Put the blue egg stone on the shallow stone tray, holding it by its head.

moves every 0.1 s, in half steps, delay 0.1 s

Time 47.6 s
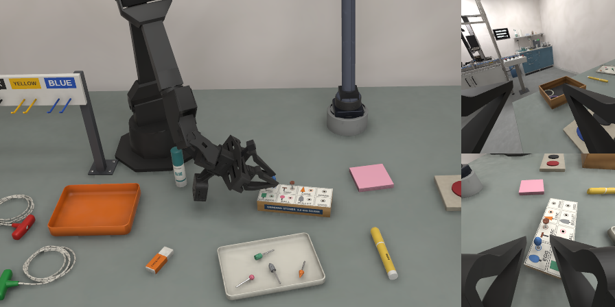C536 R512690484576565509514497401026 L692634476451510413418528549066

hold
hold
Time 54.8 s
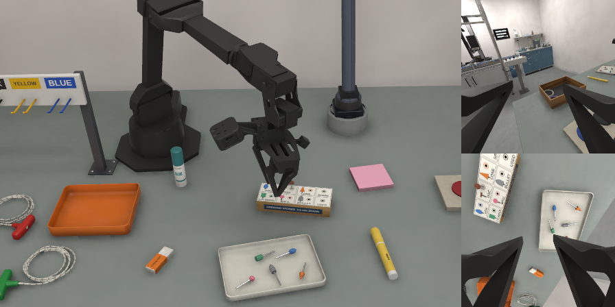C536 R511668450491599491528494404040 L692634476451510413418528549066

hold
hold
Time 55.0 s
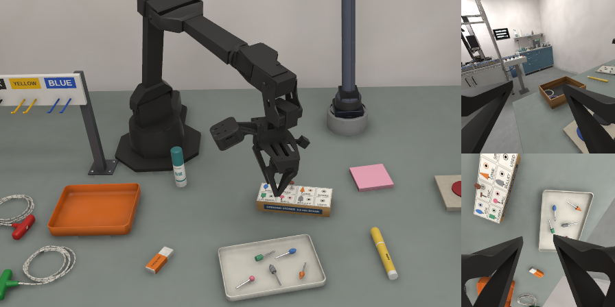C536 R511668450491599491528494404040 L692634476451510413418528549066

done
